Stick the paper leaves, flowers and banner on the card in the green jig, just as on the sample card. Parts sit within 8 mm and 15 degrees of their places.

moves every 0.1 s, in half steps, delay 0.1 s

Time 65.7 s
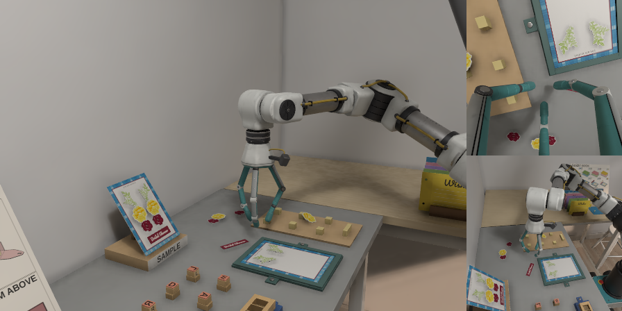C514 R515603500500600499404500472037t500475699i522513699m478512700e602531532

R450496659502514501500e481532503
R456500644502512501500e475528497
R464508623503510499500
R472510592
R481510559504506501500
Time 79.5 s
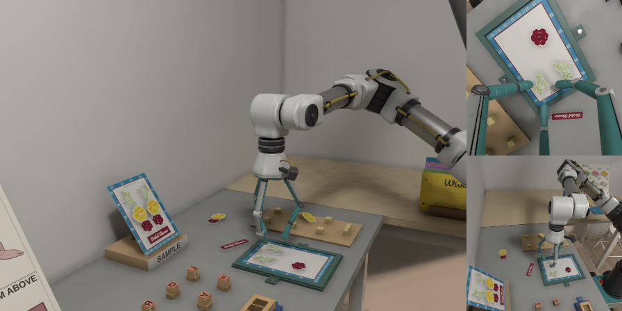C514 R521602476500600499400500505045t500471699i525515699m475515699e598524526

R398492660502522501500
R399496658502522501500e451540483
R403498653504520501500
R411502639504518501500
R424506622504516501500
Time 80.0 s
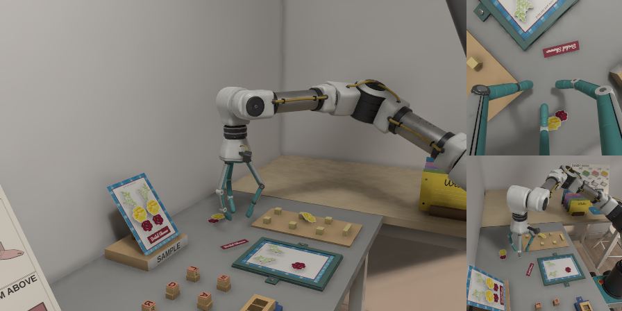C514 R499601511500600499402501520045t500471699i525515699m475515699e589533523

R442512591502512501500
R463510561502510501500
R481506531
hold
hold
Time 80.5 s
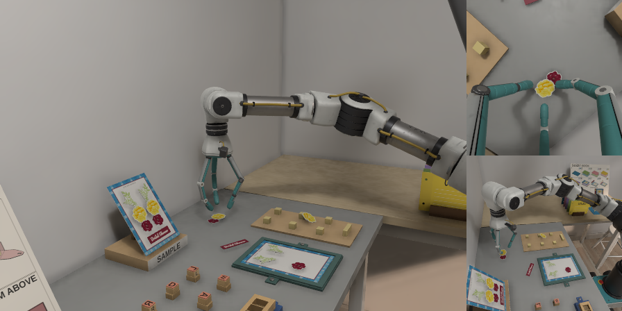C514 R490603526501600499404501527045t500471699i525515699m475515699e582538519

hold
hold
hold
R501512496
R501528496502500501500
R501538496503500503500e502516512
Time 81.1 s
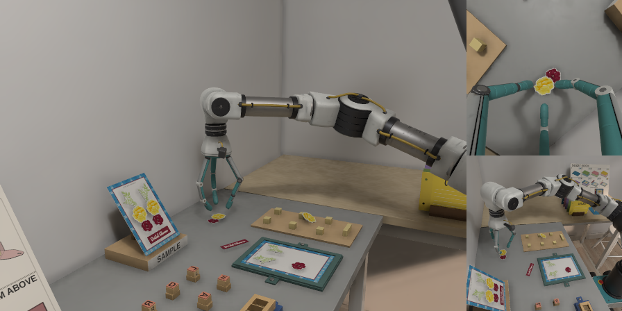C514 R489604527500600500404500528045t500471699i525515699m475515699e581539519

R501536496502500505500e509514516
R503526497e507510514
R503516497
R501510496
hold
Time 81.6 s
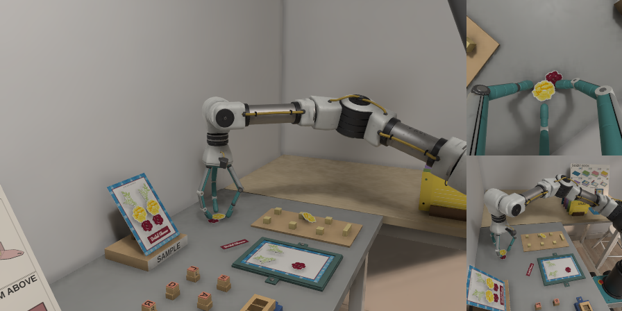C514 R489610527498600501404498528045t500471699i525515699m475515699e583540522

hold
hold
hold
R501500498
R503500499i500500501
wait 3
R501502496t500502500i498498500m502499500
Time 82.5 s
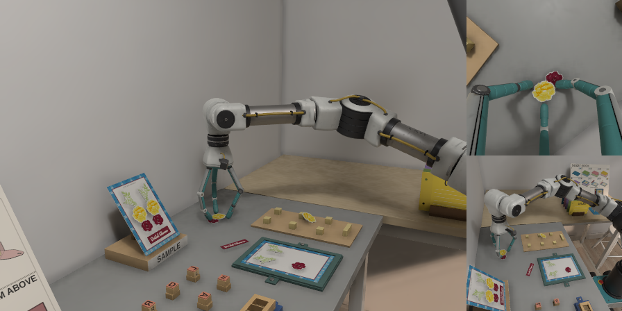C514 R489611527498600500404498528045t500471699i525515700m475515699e584540522

Rt500508500i493496500m507496500
Rt500502500i497498500m502498500
Rt500505499i491495498m507496498
Rt500505499i492495498m507496498
R503500499i492495498m507496498
R503496497500498500500t500505499m506496499
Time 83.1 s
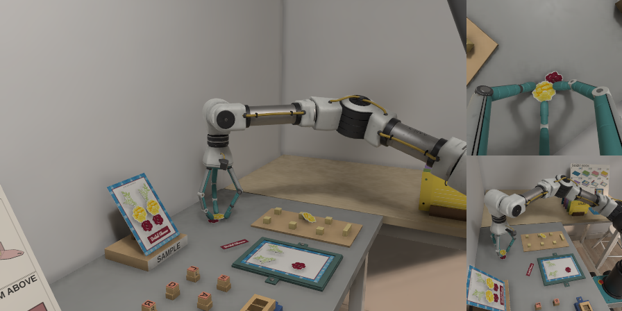C514 R489611527498600500404498528033t500477699i520512698m481512698e584540522

R505488493500492500500i494496499
R510478487502482501500
R519472469502456501500
R529470449503428499500e519490512
R537476433503404499500e521490517
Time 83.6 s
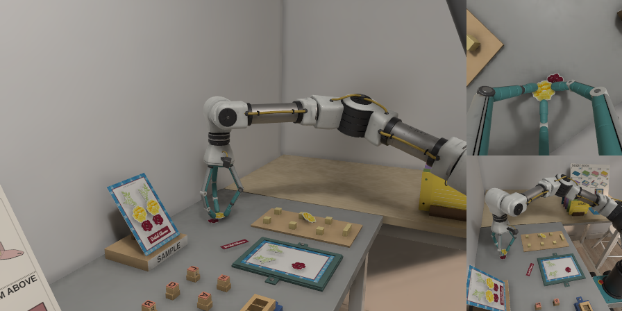C514 R490609525497600501402497519028t500480698i518510699m482510699e585539523

R544480423503388499500e524492520
R548484418503380499500e522498521
R548486416501376496500e520504519
R548488416501374496500e516504515
R547490415501374496500e512508513
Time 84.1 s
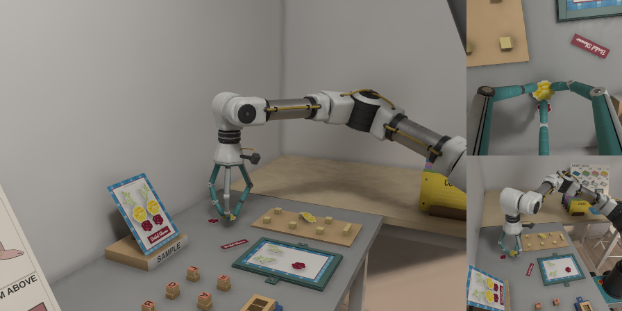C514 R498605511498600501414498449028t500480698i518510699m482510699e591537527

R547492415501374498500e512508513
R547492415501374498500
R548492416501374498500
R548492416501374498500e500514506
R548494418501374498500e498516506
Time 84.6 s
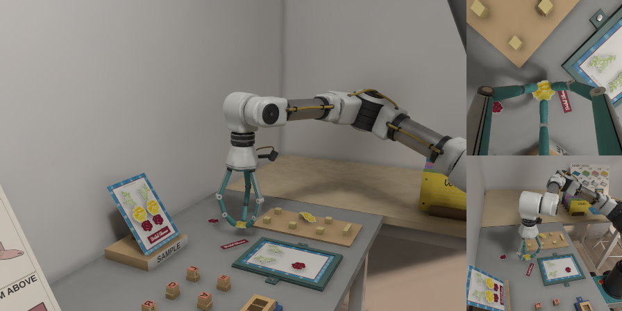C514 R507604495498600500481500402028t500480698i518510699m482510699e593538530

R546494417501374498500e495514502
R548496416501374498500e491518501
R547498415501374498500e488518497
R547498415501374498500e486520497
R547498415501374498500e481520493
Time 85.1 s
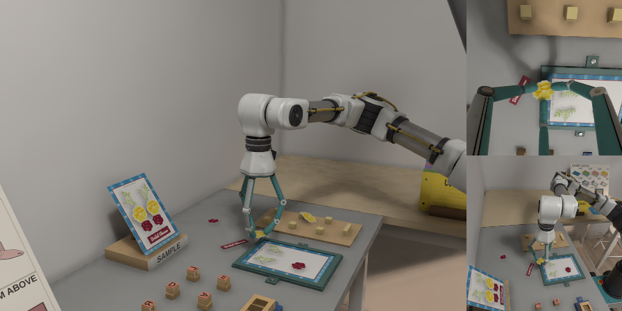C514 R516603479499600500561501421028t500480698i518510699m482510699e593540530

R548500418501374498500e480522492
R548502418499378497500e478524491
R543504424498388499500e477524489
R537504435498404499500e480522490
R528506451498428499500
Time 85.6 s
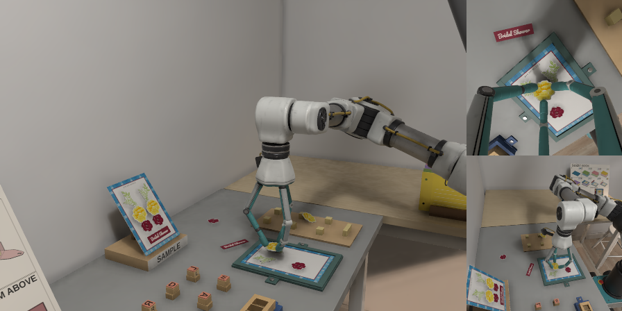C514 R525604463500600500600500492028t500480698i518510699m482510699e589543528

R520506467500450500500
R511504478500472500500
R504502489500486500500
R502500494
hold
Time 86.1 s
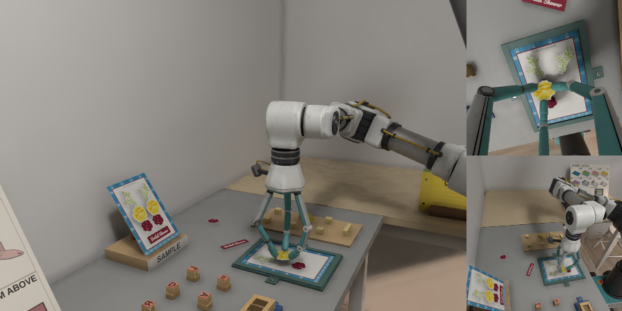C514 R528605457500600500596500526028t500480698i518510699m482510699e586545527

hold
hold
R501506498500498500500
R499512497502496501500
R499516497
R499514497502496501500
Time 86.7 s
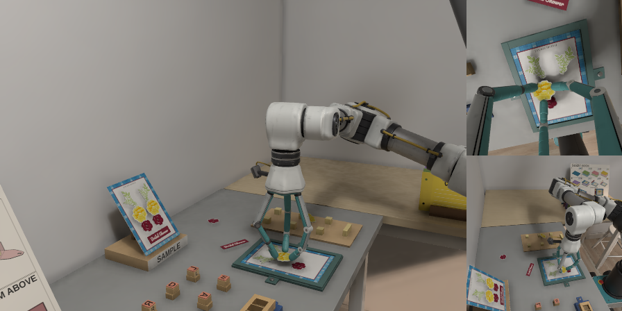C514 R528606457500600499596500528028t500480698i518510699m482510699e586546527

R501514498
R501512498
hold
hold
hold
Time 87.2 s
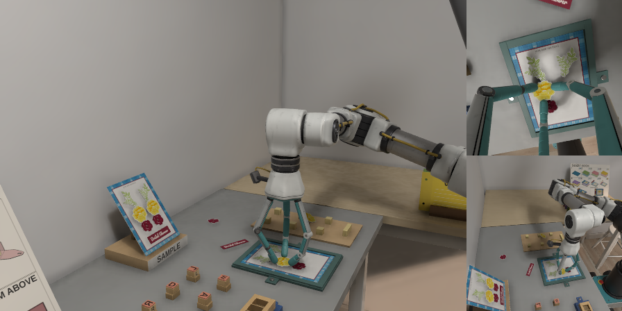C514 R528609457500600500595500530028t500480698i518510699m482509699e586547527

R501504498t500501500i496498499m504499499
Rt500497501i500501500m500501500
R501500498t500493501i505503501m495504501
R501494498t500491501i506504501m494505501
R497484503500502500500t500491501i507505501m493505501
R488474515i507505501
R470466544500508500500t500499500i502501500m499500500
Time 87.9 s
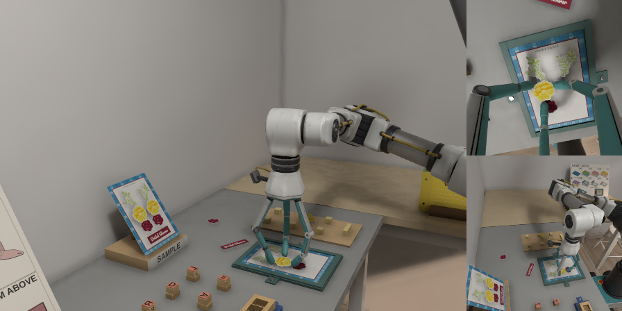C514 R528608457500600500596500530042t500472699i523513700m476514699e586547527

R448468576500512500500t500501500e515496512
R428474605500516500500i499499500e516500515
R416480624500518500500e512506513
R409484632500520500500e505512509
R408488636502522501500e496512500
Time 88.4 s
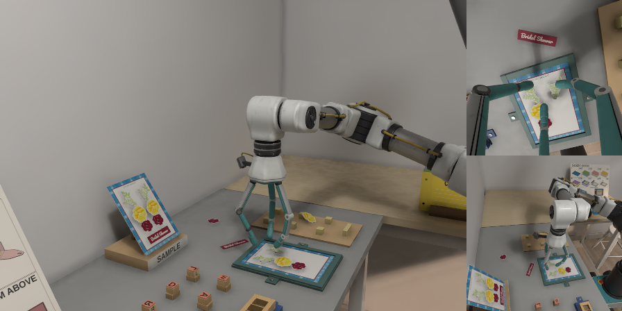C514 R518603472500600500597500522045t500472699i525514700m475514699e588546529

R407494637502522501500e488514493
R407496637502522501500e477512482
R407498637502522501500e469508470
R410502634502520501500
R420504621504518501500
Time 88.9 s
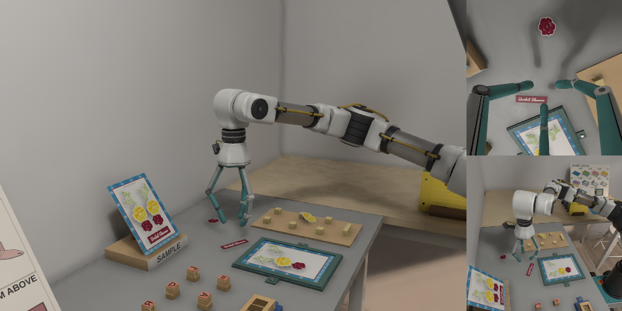C514 R500602499501600499600499508044t500472699i525514700m475514699e586548527

R431508604504516501500
R448510576504512501500
R467510551
R483506528
R494504510501502503500
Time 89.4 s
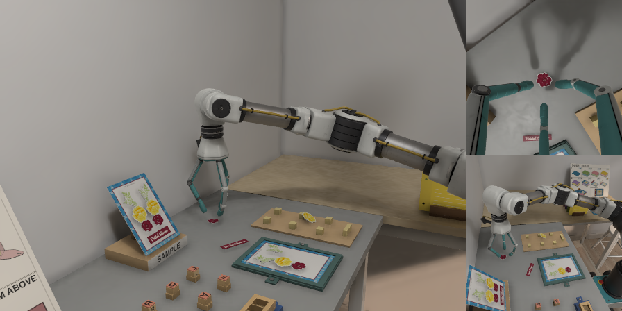C514 R487604519501600499600499498044t500472699i525514700m475514699e577550519

hold
hold
hold
R501512496t500502500i497499500m502499500
R501526496i496498499m503498499
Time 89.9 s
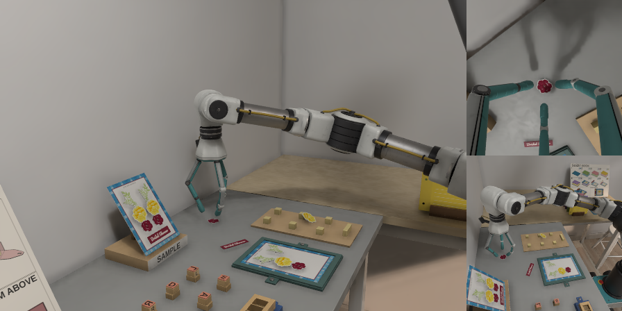C514 R486604521500600500600500497044t500472699i525514700m475514699e577550518

R501536496t500505499i493496498m506497498
R501536498t500500501i500499500m500501500
R501528496t500504499i496498499m504498499
R501518496t500500501i502501501m499500501
R501510496i501501501
